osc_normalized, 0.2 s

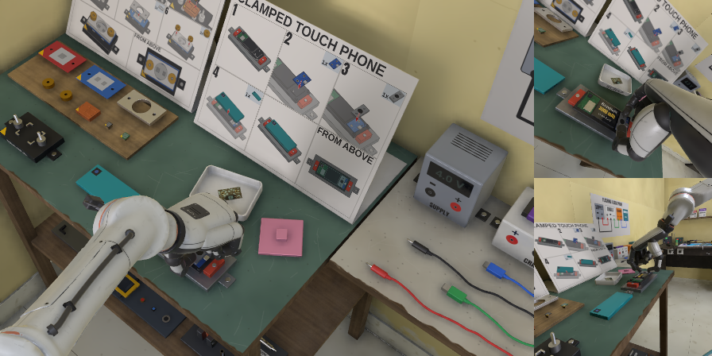R 489 267 27, 0 0 -100, 98 20 0, 10, tips 24 44 152, 25 88 154, 9 62 98, -14 58 87, -30 57 79. Camera 179 -301 1050, 39 48 -78, 78 -63 0

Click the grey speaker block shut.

[0.002, 0.002, 0.073, 0.000, 0.000, 0.000, 0.78, -0.005, -0.024, 0.017, 0.000, 0.026, 0.017, 0.000, 0.002, 0.012, 0.000, 0.002, 0.014, -0.007, 0.004, 0.008]
